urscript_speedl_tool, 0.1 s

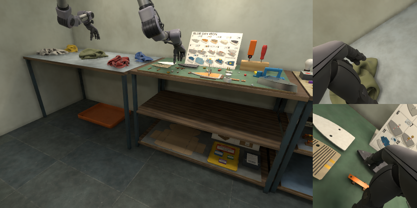R 165 280 1368, -1 100 0, 46 0 89, 96, tips 15 -12 123, 26 105 124, 5 106 126, -11 40 66, -27 37 60. L -589 156 1774, 0 100 0, -29 0 -96, 96, tips 15 12 123, 26 -105 124, 5 -106 125, -16 -106 122, -40 -102 103. Base. Camera 1141, 0 43 90, 100 -1 0

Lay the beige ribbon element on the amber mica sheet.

speedl(in_tool([0.231, 0.052, 0.009, 0.00, 0.00, 0.00]), a=5) # right
rq_move(0) # right
set_thumb([0.000, 0.000, 0.000]) # right
set_index([0.000, 0.000, 0.000]) # right
set_middle([0.000, 0.000, 0.000]) # right
set_ring([0.000, 0.000, 0.000]) # right
set_little([0.000, 0.000, 0.000]) # right
speedl(in_tool([0.000, 0.000, 0.000, 0.00, 0.00, 0.00]), a=5) # left
rq_move(0) # left
set_thumb([0.000, 0.000, 0.000]) # left
set_index([0.000, 0.000, 0.000]) # left
set_middle([0.000, 0.000, 0.000]) # left
set_ring([0.000, 0.000, 0.000]) # left
set_little([0.000, 0.000, 0.000]) # left
set_base([0.000, 0.000, 0.00])
